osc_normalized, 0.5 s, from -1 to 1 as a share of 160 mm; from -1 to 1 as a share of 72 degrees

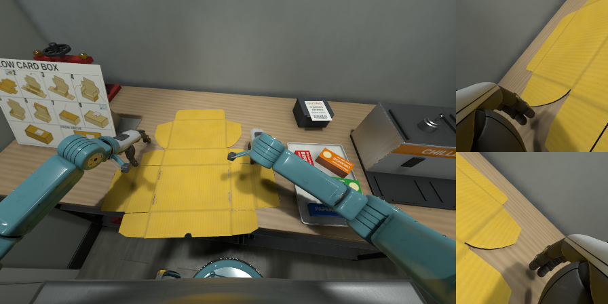R 540 -93 781, 15 -2 -99, 98 -12 15, 82, tips 15 -1 124, 21 96 126, 4 96 125. L 530 319 782, 16 5 -99, -97 22 -15, 83, tips 15 2 125, 21 -96 125, 4 -96 125. Base. Head 0 54. Camera 166 0 1291, 58 0 -81, 0 -100 0

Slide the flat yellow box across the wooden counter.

[-0.509, -0.074, 0.005, 0.000, 0.000, 0.000, -0.74, 0.000, 0.000, 0.000, 0.000, 0.000, 0.000, 0.000, 0.000, 0.000, -0.216, -0.062, -0.004, -0.050, 0.012, 0.051, -0.74, 0.000, 0.000, 0.000, 0.000, 0.000, 0.000, 0.000, 0.000, 0.000, 0.000, 0.000, 0.000, 0.000, 0.000]
